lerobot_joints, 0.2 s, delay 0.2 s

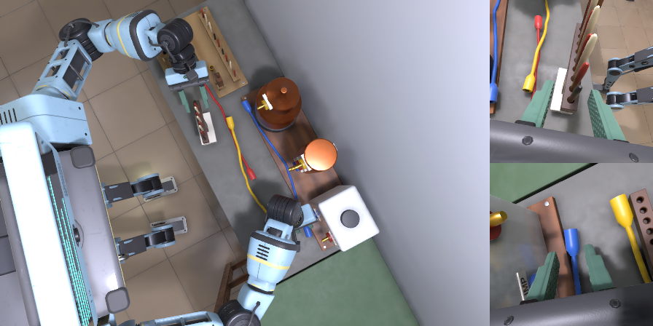R joints 92 18 -82 76 -136 99 140, 609 -167 877, 29 -41 -87, -96 -16 -24, 33. L joints 37 55 -6 117 -77 90 -56, 392 267 973, -1 -71 -70, -100 3 -1, 44. Torso joints 448. Camera 469 7 2004, 1 6 -100, 97 -26 0
{"right_j1.pos": 92.2, "right_j2.pos": 17.6, "right_j3.pos": -81.8, "right_j4.pos": 75.7, "right_j5.pos": -136.3, "right_j6.pos": 98.6, "right_j7.pos": 139.8, "right_grip.pos": 30, "left_j1.pos": 36.8, "left_j2.pos": 55.0, "left_j3.pos": -5.9, "left_j4.pos": 116.7, "left_j5.pos": -77.4, "left_j6.pos": 90.0, "left_j7.pos": -55.5, "left_grip.pos": 40, "t1.pos": 448.4}

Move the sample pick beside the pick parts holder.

{"right_j1.pos": 92.2, "right_j2.pos": 17.6, "right_j3.pos": -81.8, "right_j4.pos": 75.7, "right_j5.pos": -136.3, "right_j6.pos": 98.6, "right_j7.pos": 139.8, "right_grip.pos": 30, "left_j1.pos": 36.7, "left_j2.pos": 54.8, "left_j3.pos": -6.1, "left_j4.pos": 116.8, "left_j5.pos": -77.6, "left_j6.pos": 89.8, "left_j7.pos": -55.6, "left_grip.pos": 4, "t1.pos": 448.5}
